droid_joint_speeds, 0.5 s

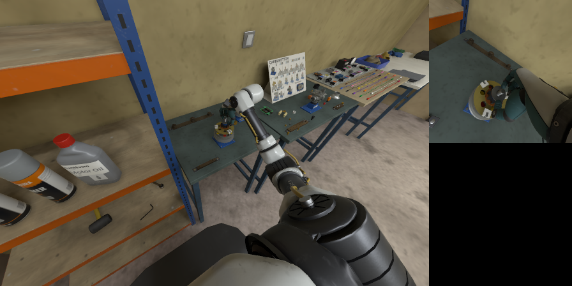R joints 30 38 97 42 -86 8, 544 -411 136, 0 10 -99, 100 0 0, 20, tips 17 23 107, 17 69 108, 6 45 65, -10 42 58, -22 42 52. Torso joints 360. Base. Head -31 46. Camera 75 -47 611, 57 -36 -73, -52 -85 1

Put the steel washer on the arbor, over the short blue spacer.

[0.03, 0.02, -0.01, 0.05, -0.02, 0.02, 0.72, -0.002, -0.016, 0.003, -0.004, 0.021, 0.001, 0.000, 0.000, 0.000, 0.000, 0.000, -0.001, 0.000, 0.000, 0.000, 0.000, 0.000, 0.000, 0.000, 0.00, 0.00]
